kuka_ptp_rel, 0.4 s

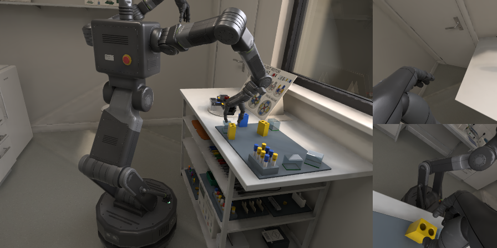R joints 54 119 -102 100 -53 76 28, 24 -547 931, 1 0 -100, -39 92 0, 25, tips 15 19 124, 15 75 126, 6 43 74, -10 41 66, -21 39 60. L joints 106 -4 -57 68 55 -111 59, 498 -70 1339, 0 0 -100, -100 0 0, 96, tips 15 12 123, 21 -106 124, 4 -106 125, -13 -107 122, -28 -104 102. Torso joints 377. Base. Camera -1015 -754 1367, 84 36 -41, 41 -91 4

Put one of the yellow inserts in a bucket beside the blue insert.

R: PTP_REL {A1 0.01, A2 -0.29, A3 0.07, A4 -0.27, A5 0.05, A6 0.05, A7 0.06}
